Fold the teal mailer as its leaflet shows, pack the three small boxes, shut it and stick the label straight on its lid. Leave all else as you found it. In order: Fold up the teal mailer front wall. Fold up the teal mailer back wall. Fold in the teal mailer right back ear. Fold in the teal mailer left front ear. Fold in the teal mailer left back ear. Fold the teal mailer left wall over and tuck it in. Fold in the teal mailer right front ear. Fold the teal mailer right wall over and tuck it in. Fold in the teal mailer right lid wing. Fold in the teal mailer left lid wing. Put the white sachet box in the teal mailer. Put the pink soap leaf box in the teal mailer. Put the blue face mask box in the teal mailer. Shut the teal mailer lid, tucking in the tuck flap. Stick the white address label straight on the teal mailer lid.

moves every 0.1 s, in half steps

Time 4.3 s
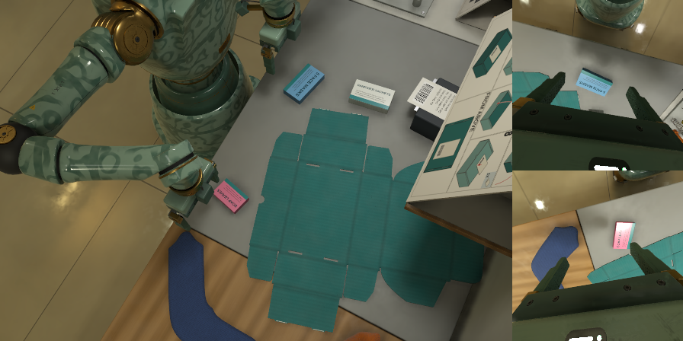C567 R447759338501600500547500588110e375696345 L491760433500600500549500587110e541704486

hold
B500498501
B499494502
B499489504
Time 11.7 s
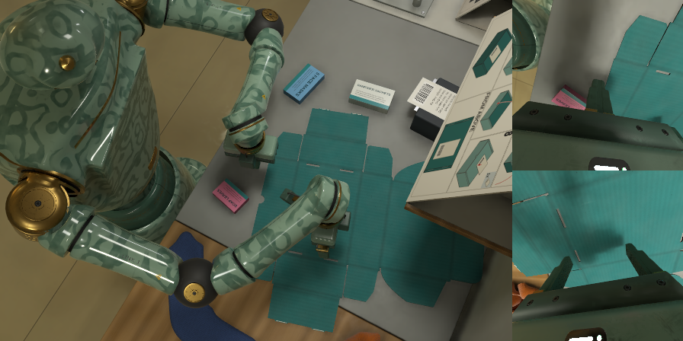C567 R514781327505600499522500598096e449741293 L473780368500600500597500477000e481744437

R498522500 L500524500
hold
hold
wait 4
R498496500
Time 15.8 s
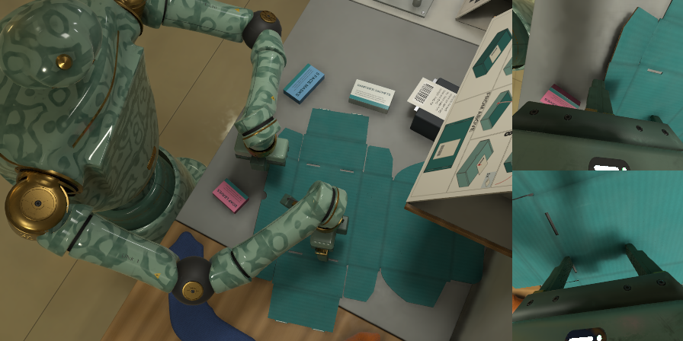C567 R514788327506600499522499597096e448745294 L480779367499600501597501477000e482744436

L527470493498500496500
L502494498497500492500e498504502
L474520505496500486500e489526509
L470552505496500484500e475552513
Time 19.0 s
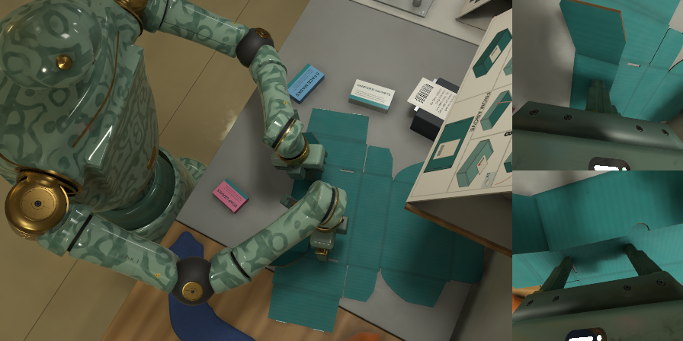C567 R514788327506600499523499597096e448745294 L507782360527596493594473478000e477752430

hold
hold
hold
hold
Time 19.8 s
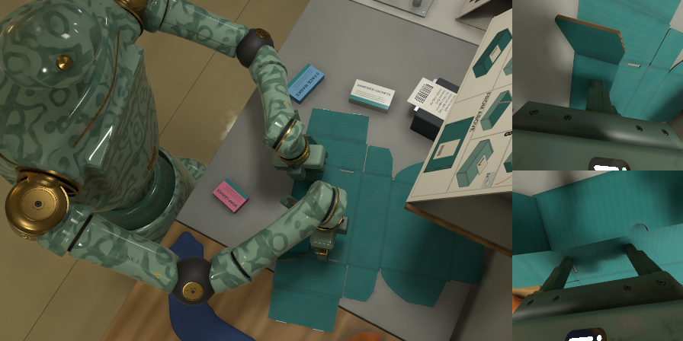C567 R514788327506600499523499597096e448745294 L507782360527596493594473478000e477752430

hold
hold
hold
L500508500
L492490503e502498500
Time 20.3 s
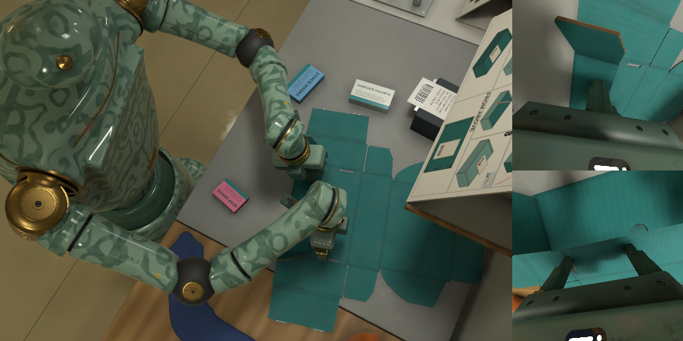C567 R514788327506600499523499597096e448745294 L507782360527596493594473478000e477752430

L480472504
L467460508
L459452509500500504500
L464446506504500516500
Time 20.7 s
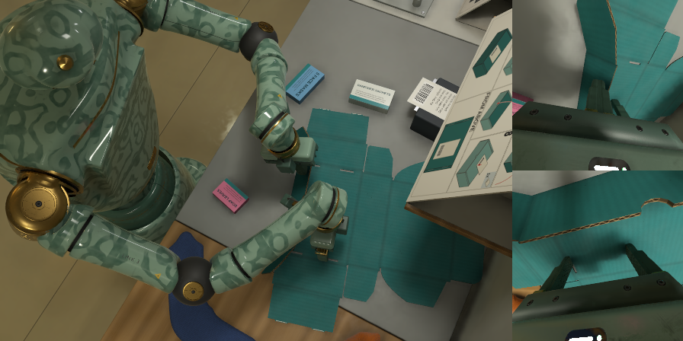C567 R514788327506600499523499597096e448745294 L500774362526596494594474478000e480747432

L480446504507498525500e536416502
L492464501504498520500e524436501
L498488500e508472503
hold
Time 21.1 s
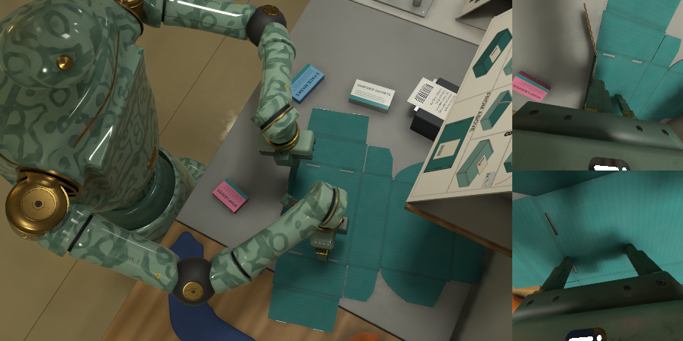C567 R514788327506600499523499597096e448745294 L497767362514599497596485478000e485735433

hold
hold
hold
L502504500
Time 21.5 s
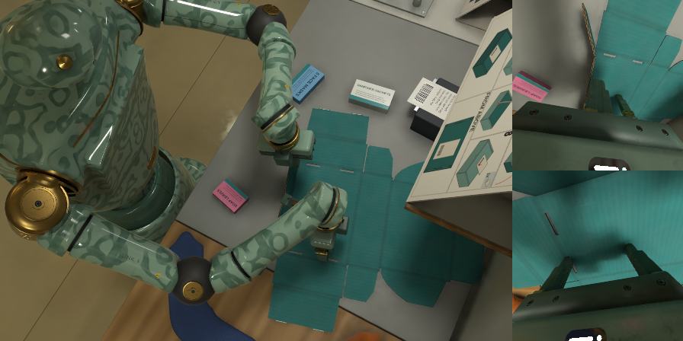C567 R514788327505600499523499597096e448745294 L497767363514599497596486478000e485735433

hold
hold
hold
R506502483498500496474 L525506491500500504540
R514476466499500492500 L548512482503500508540
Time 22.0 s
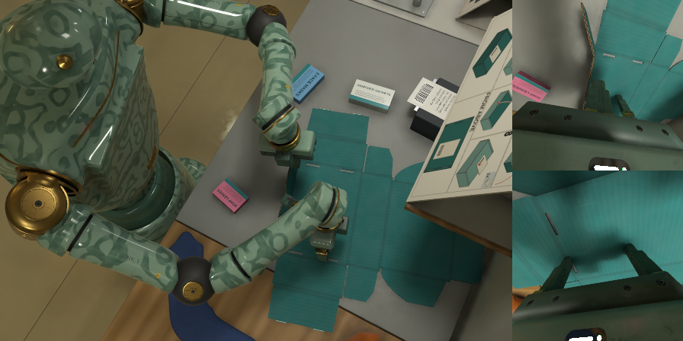C567 R514788326506600499522499597082e448745293 L499767362513599497597486478012e484736432

R531466440500500486500 L558528477503500510540
R540470423500500484500 L552540478503500510540
R545488414502500484500 L540560481501500510500e476538452
R549502414502500486500 L532570482501502510500e475540457
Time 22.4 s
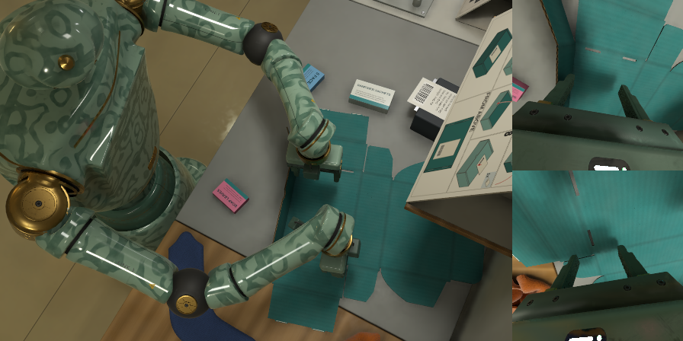C567 R523783311516599500523496597070e446742287 L510775357505600499597495478080e481740422

R542508425503500488500 L523566487503502508500e478528464
R532506442501500488500 L515552492503500506500e483516472
R516500466 L507538495
R505500487 L502528498
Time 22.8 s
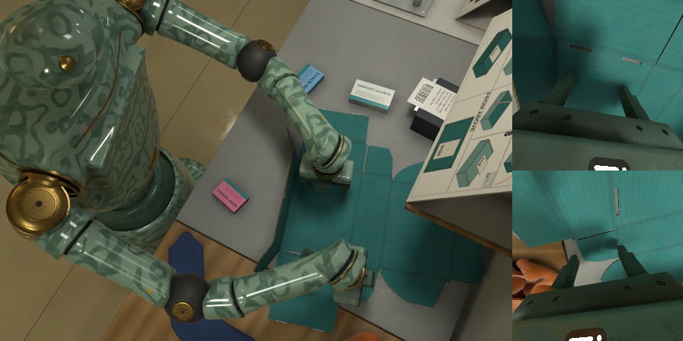C567 R529784299523597502522493597070e446741285 L514787355499600500597501477080e478744416

L500516500
hold
hold
hold
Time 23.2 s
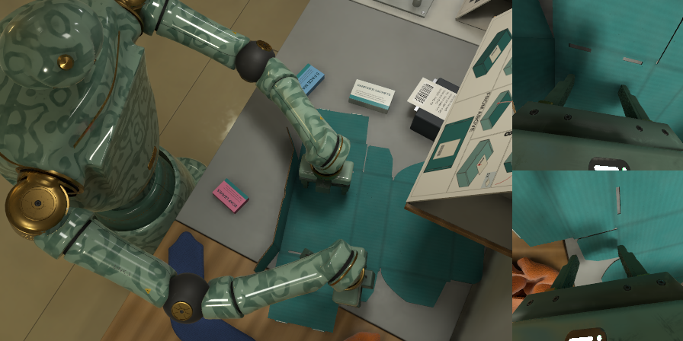C567 R529784299524597501522493597070e446741285 L514787355501600500597499478079e478744416

hold
hold
R502502500
R504504500
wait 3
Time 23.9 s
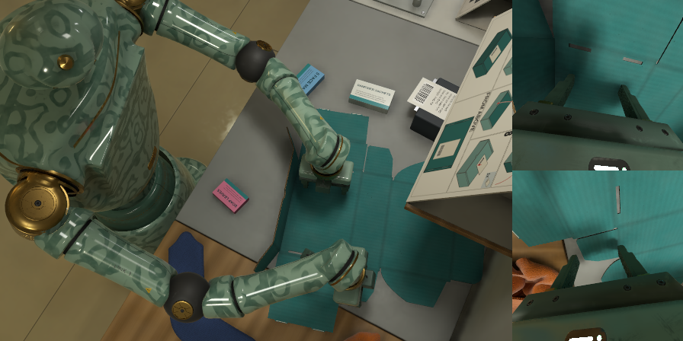C567 R530785299524597501522493597070e446741286 L514787355501600500597499478079e478744416

R498510500
R498518500
R498520500
R500516502
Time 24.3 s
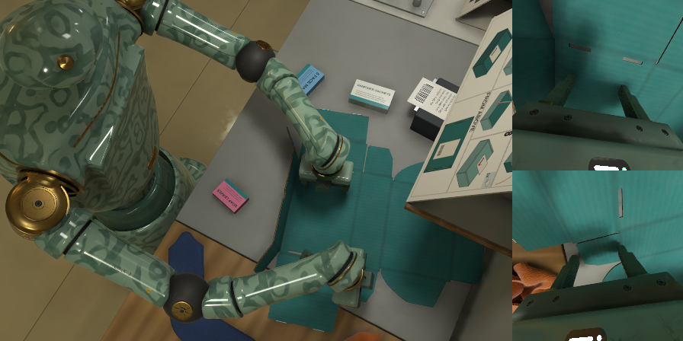C567 R529787299524597501522493597070e445742286 L514787355501600500597499478079e478744416

hold
R502504500
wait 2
R500506500
R500508500
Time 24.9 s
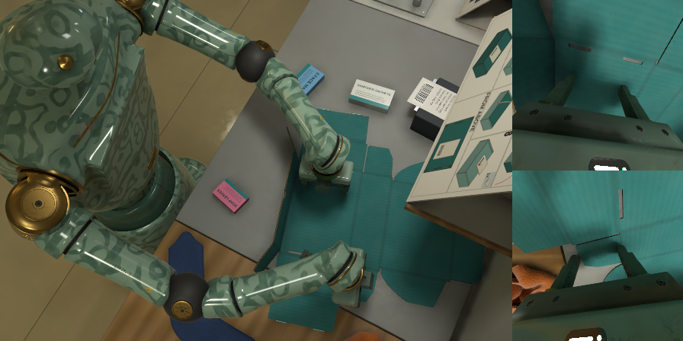C567 R529788299524597501522493597070e445742286 L514787355501600500597499478079e478744416

R500510500
hold
hold
R502506504 L500520500
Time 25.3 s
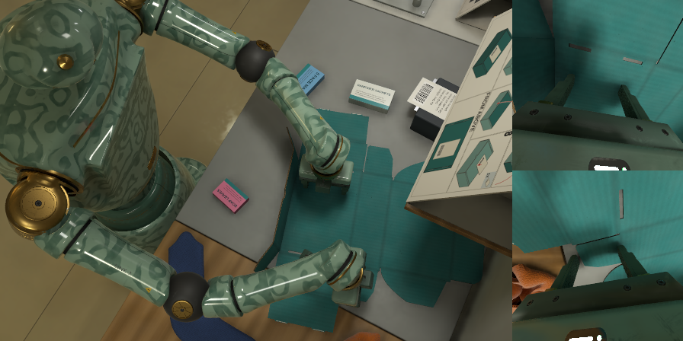C567 R529788299524597500522494597070e445742286 L514787355501600500597499478079e478744416

R503504508 L500524500500500504500
R504504514 L500526500
R506504513
R505504511
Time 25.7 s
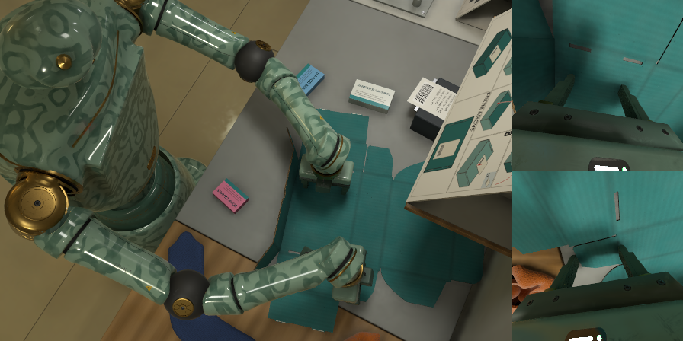C567 R529788300524597500522495597072e446742287 L514787355500600499597499478079e477744416

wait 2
R505502509
R505500509
R505494509
R505486511
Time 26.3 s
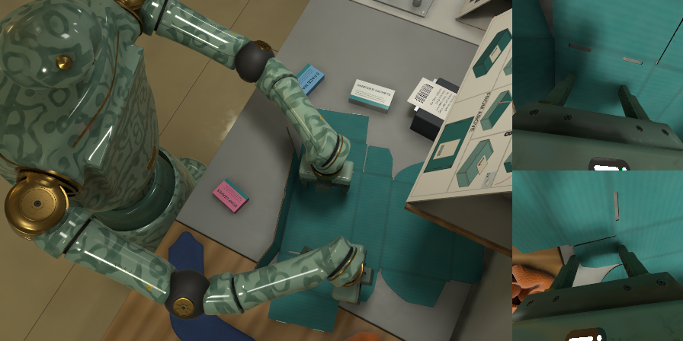C567 R529788300523597500522495597072e446742287 L514787355500600500597499478079e478744416

R506478513
R506472517504500500500
R508468521
R509468525
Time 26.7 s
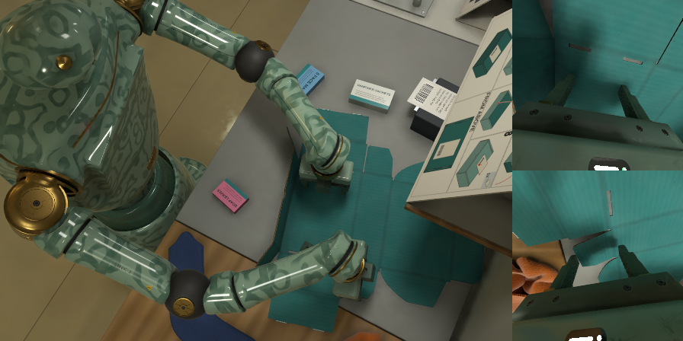C567 R530782302523597500523495597072e447740287 L514787355500600500597499478079e478744416

R509470529
R509476527506500499500
R502498498512500499500 L500520500
R496524466520500496500 L500516500
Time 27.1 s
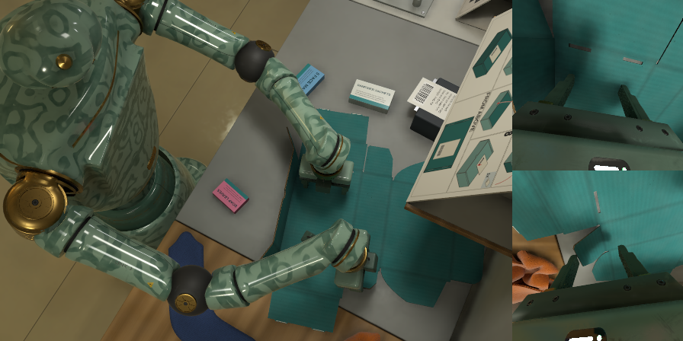C567 R530776304524597502523493597070e448738287 L514787355500600499597500478079e478744416

R496548462526500495500
R498554480525500493500
R502538502518500496500
R506510513
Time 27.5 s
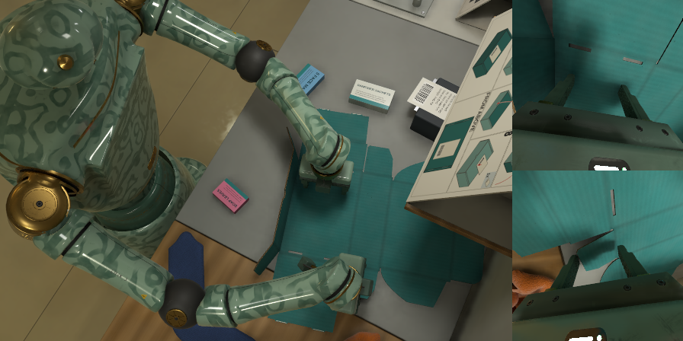C567 R529785300527595517522476595070e443743283 L514787355500600499597500478079e478744416

R506482519
R504464522
R507458527
R510462531498500500496
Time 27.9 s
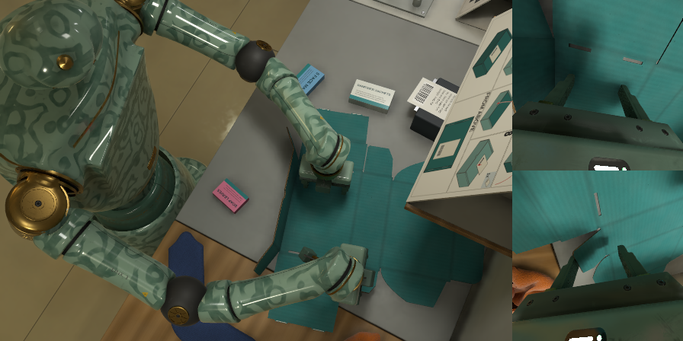C567 R530779304527595518522476594070e445741284 L514787355500600499597500478079e478744416

R512472535492500501500
R512484535486500504473
R509498523481500506500
R505508507475500507476
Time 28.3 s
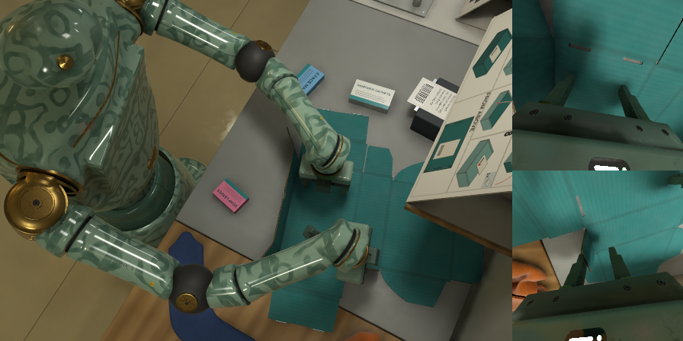C567 R532775311525596509523485596040e449737290 L514787355500600499597500478079e478744416

R502512496476500505500
R501512492480500504484
R499510490
R502508498
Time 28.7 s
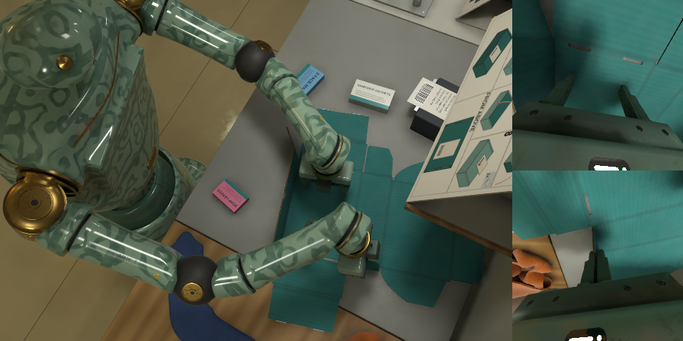C567 R532776309522597495523500597002e451736293 L514787355500600499597500478079e478744416

hold
hold
R494504501500500498505
R484500504500500496500 L500518500
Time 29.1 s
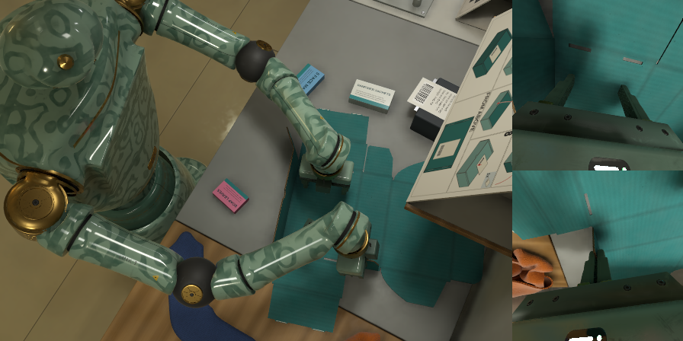C567 R531776309523597494523501597002e451737292 L514787355500600499597500478079e478744416

R469498508499500494500
R457498511499498492500
R447504516499498490500
R444510517499498490500
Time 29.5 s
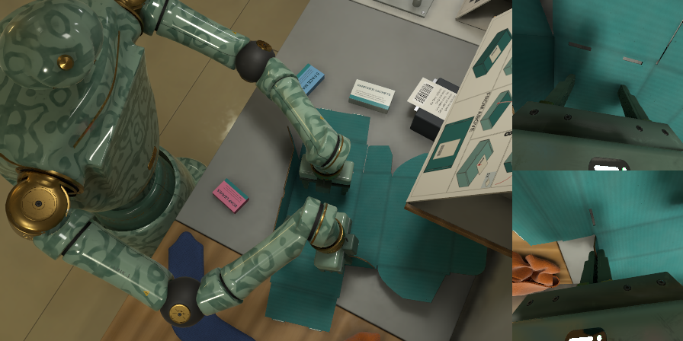C567 R522774311534594491524501597003e444742284 L514787355500600499597500477078e478744416

R446520518501498490505
R450528518501496490500
R453538515499496490500
R459542515499496490500
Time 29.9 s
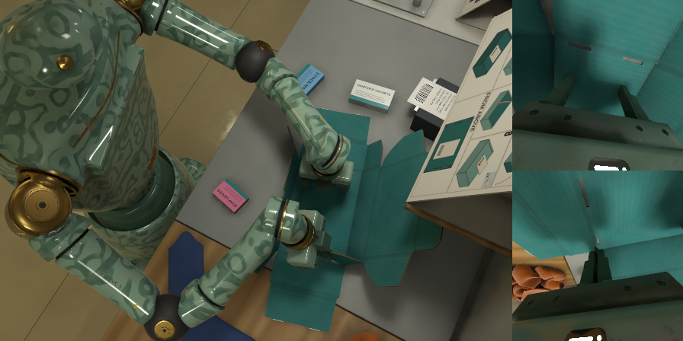C567 R513779313544589489524501597004e435749277 L514787355500600499597500477078e478744416

R469542514499496492500
R477542511501496494500
R485536508502496496500
R489528507502496498500
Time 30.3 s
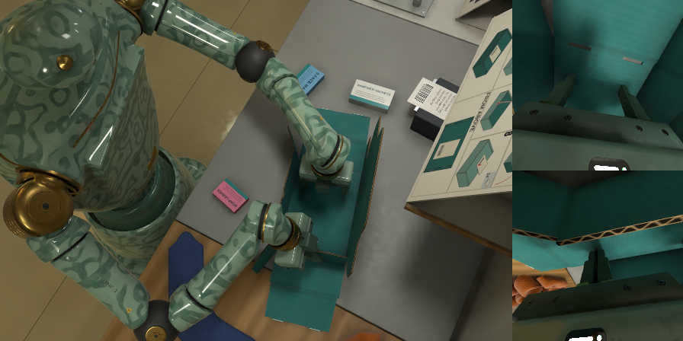C567 R509785314550586488523500597004e428755275 L514787355500600499597500477078e478744416

R493518507500498500500
hold
hold
R496508504502498504490 L498486504502500502460
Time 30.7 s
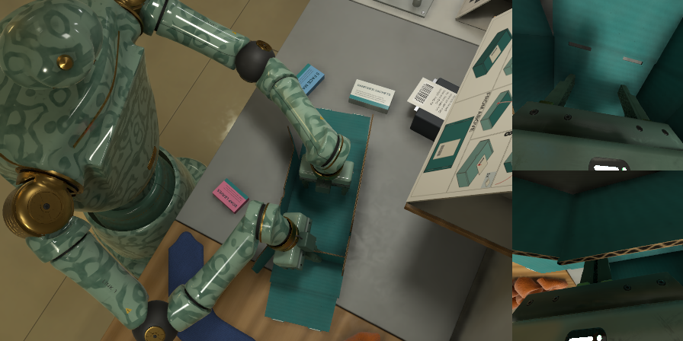C567 R509786314550585488524500597003e427756275 L514787355500600499597500477079e478744416

L497452506502502502460
L493416509500502500460
L486406516498502498460
L468426534495502494462
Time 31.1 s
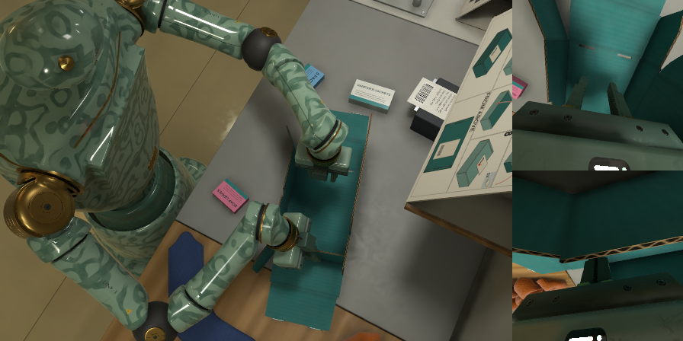C567 R509786314550586488523500597003e427756275 L512771357502600499597498476038e482738420

L448450552493500491500
L435474564490500487500
L429486568488500487500
L425494569488500487500e491516598
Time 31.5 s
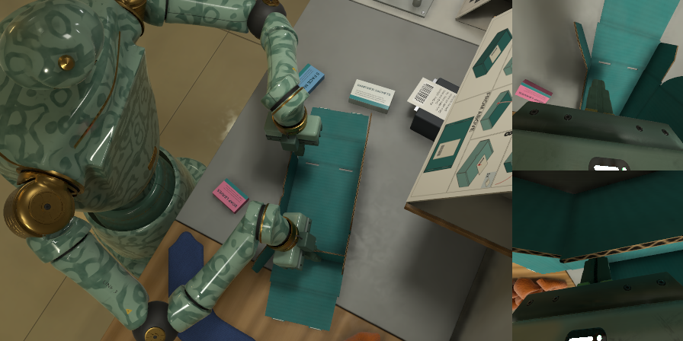C567 R509786314550586488523500597002e427756275 L500766369511599492596488476000e484737440

L429502566490498487500e484520588
L446534554490498487500e470548570
L466568538492498485500e450580552
L486590522494500487500e435598532
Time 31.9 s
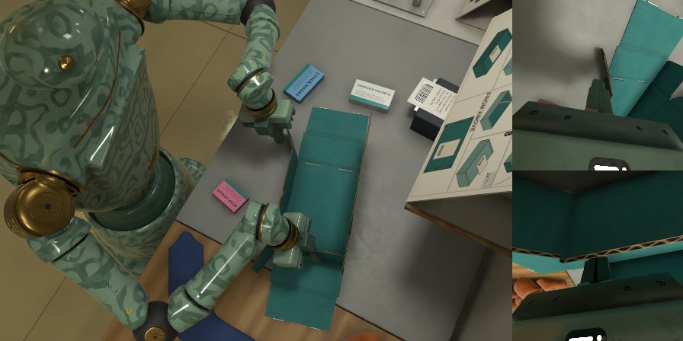C567 R509786314550586488523500597002e427756275 L488775381523596484594474479000e478748455

L501588512495500489500
L522558520497500492500
L542526529
L557506524496500500500
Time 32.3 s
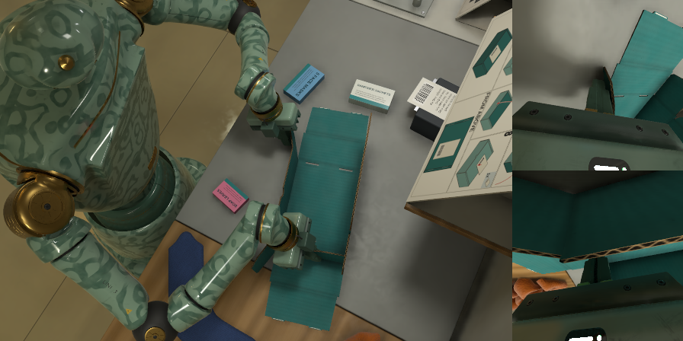C567 R509786314550586488523500597002e427756275 L494785385527595482593469479000e467760460

L564504511492500503500
L564502495491500509500
L558500479490500515500
R500506502500498502500 L550498460490494521500e522494449
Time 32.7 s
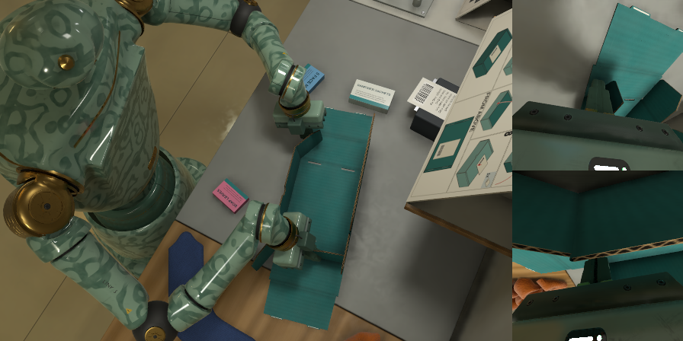C567 R509786315550586488523500597003e427756275 L507785383519595476595476482000e469759459

L540500445493488525500
L523500437499482526500
L505500437505476526500
L487500439511474523500
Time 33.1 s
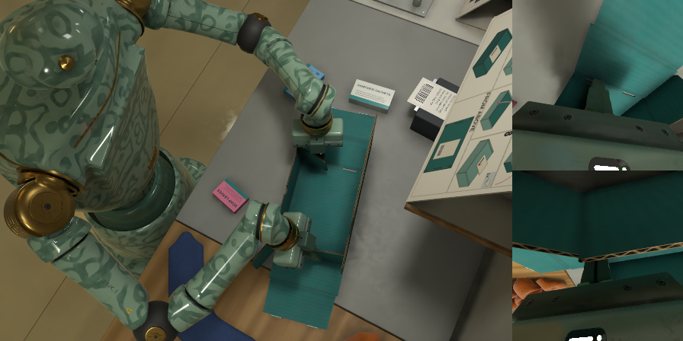C567 R509786315550586488523500597003e427756275 L511785370503598478600496496000e475755444

L473500443516474518500
L463500454515472512500
L456500467515468506500
L462500480510468503500
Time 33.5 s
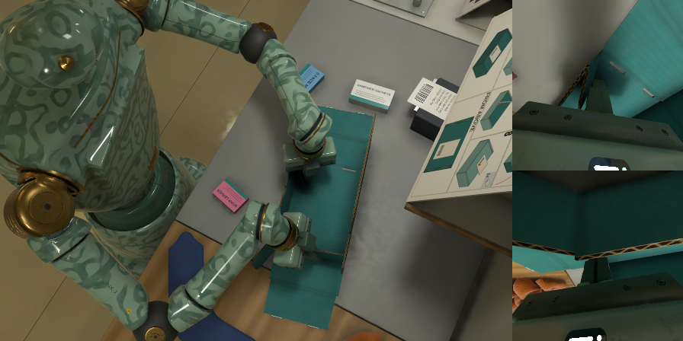C567 R509786315550586489523500597003e427756275 L503786361498599490598504518000e478749432

L473498489506470503500
R498506500 L485498496502476502500
L498496500500480502500
L519472512500478502500
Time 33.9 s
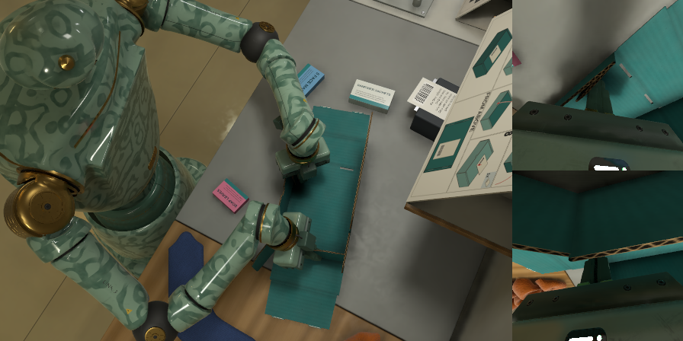C567 R509786315550586489522500597002e427756275 L501785361498600491594505535000e479748432

L537446522500474502500
L528456517500482502500
L511484507
hold
